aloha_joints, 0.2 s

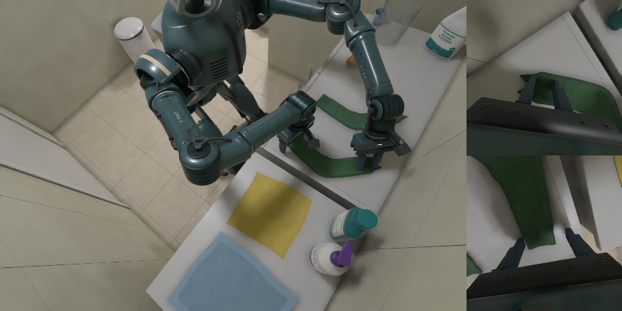R joints 102 26 -106 105 -82 77 -90, 417 -63 163, 0 1 -100, -22 -98 -1, 81. L joints 97 5 -114 51 -67 52 -6, 651 -5 164, 29 -30 -91, -73 -69 -1, 33. Torso joints 259. Base. Camera 543 -416 878, -33 25 -91, 78 61 -12
[1.701, 0.088, -1.993, 0.884, -1.164, 0.915, -0.106, 0.30, 1.775, 0.448, -1.842, 1.836, -1.438, 1.343, -1.570, 0.74, 0.259, 0.000, 0.000, 0.000]

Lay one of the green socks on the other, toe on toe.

[1.677, 0.080, -1.998, 0.867, -1.166, 0.907, -0.116, 0.30, 1.767, 0.441, -1.858, 1.826, -1.446, 1.326, -1.574, 0.74, 0.258, 0.000, 0.000, 0.000]
